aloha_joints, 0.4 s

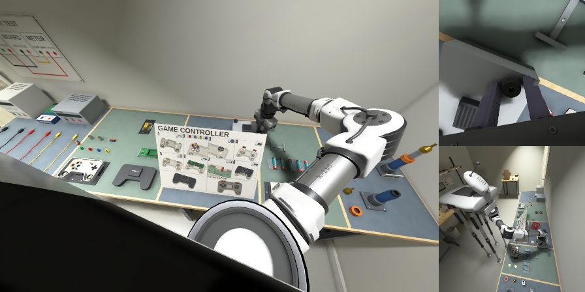R joints 39 103 -114 86 -73 67 80, 811 3 72, 0 1 -100, -62 -78 0, 31. Torso joints 677. Base. Head 21 54. Camera 239 26 659, 56 21 -80, 35 -94 0
[0.672, 1.802, -1.998, 1.502, -1.282, 1.171, 1.390, 0.29, 0.677, 0.000, 0.000, 0.000, 0.358, 0.934]

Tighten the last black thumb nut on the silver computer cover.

[0.695, 1.748, -1.931, 1.501, -1.352, 1.228, 0.412, 0.29, 0.677, 0.000, 0.000, 0.000, 0.358, 0.934]
